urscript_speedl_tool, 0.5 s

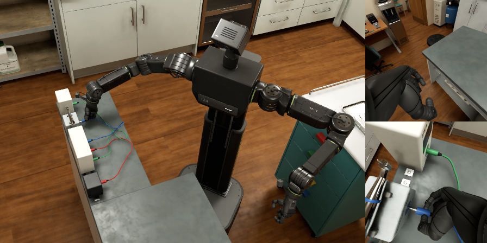R -394 1638 1431, -16 68 -71, -14 70 70, 3, tips 14 27 90, 18 48 92, 6 38 53, -9 36 46, -18 35 43. L 473 1468 838, -46 85 24, -15 -34 93, 18, tips 13 -18 90, 14 -61 92, 5 -36 62, -9 -34 55, -18 -33 50. Base. Camera 1670, 5 74 67, 100 -7 0

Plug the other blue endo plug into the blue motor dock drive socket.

speedl(in_tool([0.033, -0.012, 0.014, 0.00, 0.00, 0.00]), a=5) # right
rq_move(255) # right
set_thumb([0.002, 0.021, -0.017]) # right
set_index([0.006, -0.018, -0.016]) # right
set_middle([0.000, 0.000, 0.000]) # right
set_ring([0.000, 0.000, 0.000]) # right
set_little([0.000, 0.000, 0.000]) # right
speedl(in_tool([-0.004, 0.001, -0.002, 0.00, 0.00, 0.00]), a=5) # left
rq_move(198) # left
set_thumb([0.000, 0.000, 0.000]) # left
set_index([0.000, 0.000, 0.000]) # left
set_middle([0.000, 0.000, 0.000]) # left
set_ring([0.000, 0.000, 0.000]) # left
set_little([0.000, 0.000, 0.000]) # left
set_base([0.000, 0.001, -0.002])
